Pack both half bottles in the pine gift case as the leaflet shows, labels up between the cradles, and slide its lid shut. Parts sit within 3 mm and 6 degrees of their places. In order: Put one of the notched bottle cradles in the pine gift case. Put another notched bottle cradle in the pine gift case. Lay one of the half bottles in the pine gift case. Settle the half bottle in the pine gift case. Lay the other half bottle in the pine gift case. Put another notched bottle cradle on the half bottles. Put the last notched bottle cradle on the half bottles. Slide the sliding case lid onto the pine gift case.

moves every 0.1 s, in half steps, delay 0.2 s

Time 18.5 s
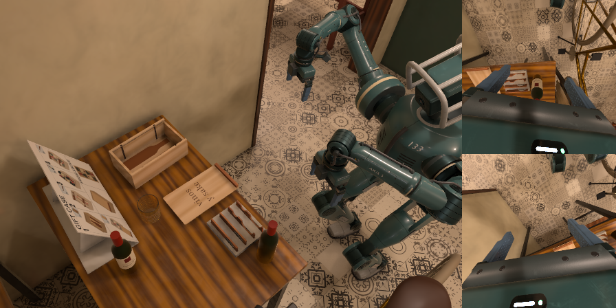C552 R571743523501600501538500407110e617703580 L580744416500600501538501408110e645702379

hold
R500498500 L500498500
R500490500e500490500 L500490500e500490500
R500480500e500480500 L500480500e500480500
R500472500e500470500 L500472500e500470500
R500464500e500464500 L500464500e500464500
R500456500e500458500 L500454500e500458500
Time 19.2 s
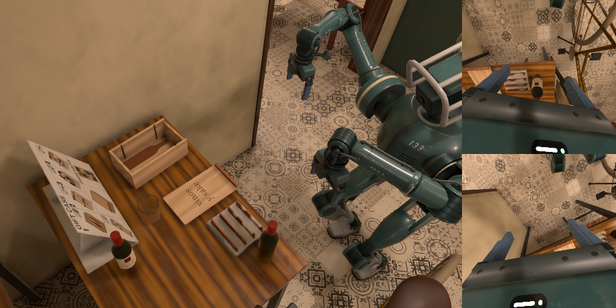C552 R571741523501600501538500407110e617700580 L580741416500600501538501408110e645700379

R500448500e501454497 L500448500e499454503
R500450500e501454497 L500450500e499456503
R500456500e502458499 L500456500e500458500
R500460500e500460500 L500460500e500460500
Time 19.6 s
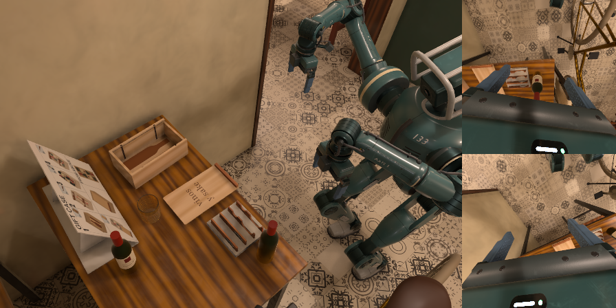C552 R571731523501600501538500407110e617691580 L580732416500600501538501408110e645691379

R500462500e500460500 L500464500e500460500
R500460500e500460500 L500462500e500460500
R500462500e500460500 L500462500e500460500
R500460500e500460500 L500458500e500460500
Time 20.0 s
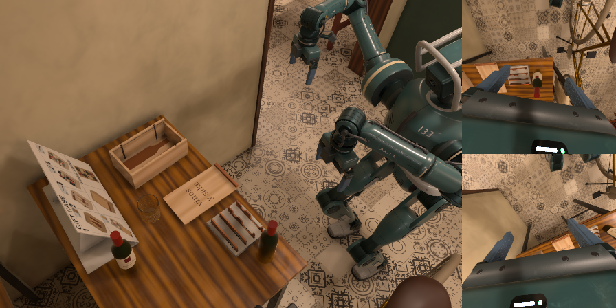C552 R571722523501600501538500407110e618682580 L580723416500600501538501408110e645683379

R500460500e500460500 L500460500e500460500
R500460500e500460500 L500462500e500460500
R500460500e500460500 L500460500e500460500
R500460500e500460500 L500460500e500460500
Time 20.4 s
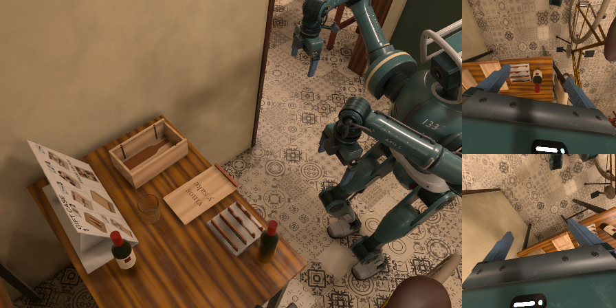C552 R571713523501600501538500407110e618674580 L580714416500600501538501408110e645674379

R500458500e500460500 L500460500e500460500
R500462500e500460500 L500462500e500460500
R500462500e500460500 L500460500e500460500
R500460500e500460500 L500460500e500460500
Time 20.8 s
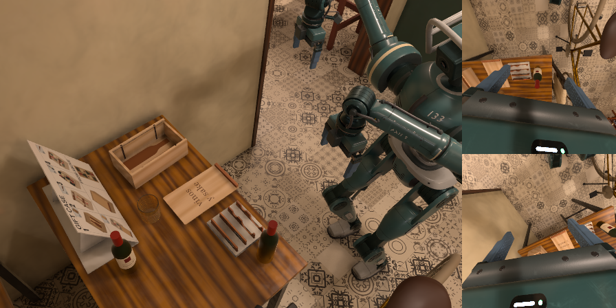C552 R571704523501600501538500407110e618665580 L580705416500600501538501408110e645665379

R500460500e500460500 L500460500e500460500
R500460500e500460500 L500460500e500460500
R500460500e500460500 L500460500e500460500
R500460500e500460500 L500460500e500460500
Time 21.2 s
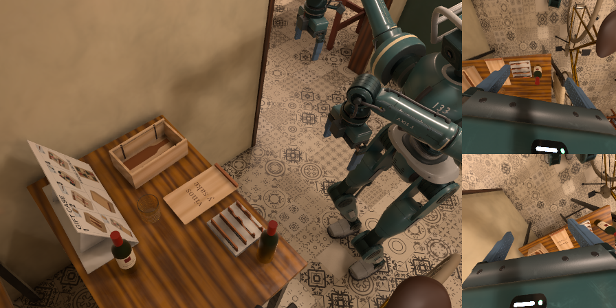C552 R571696523501600501538500407110e618656580 L580696416500600501538501408110e645656379

R500460500e500460500 L500460500e500460500
R500462500e498462501 L500462500e499462498
R500468500e499464503 L500468500e498462497
R500478500e497470504 L500478500e500468496
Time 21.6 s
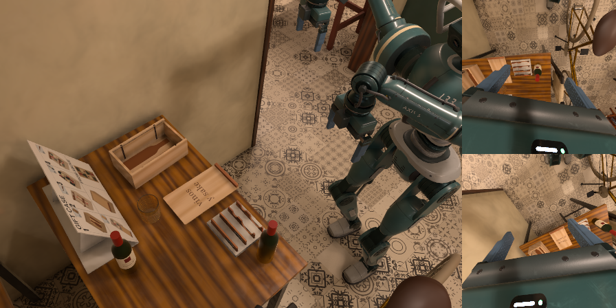C552 R571687523501600501538500407110e618647580 L580687416500600501538501408110e645647379

R500488500e499482503 L500488500e501480497
hold
hold
L500472500
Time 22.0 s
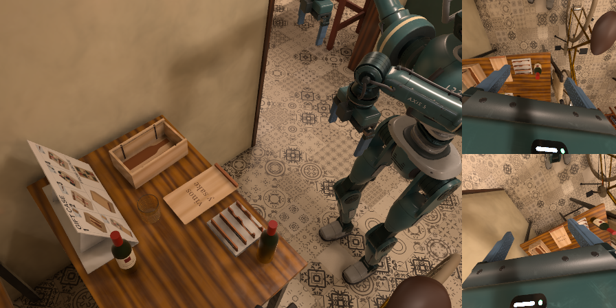C552 R571682523501600501538500407110e617641581 L580682416500600501538501408110e645641379

L500444500
L500424500
L498414501
L498412501
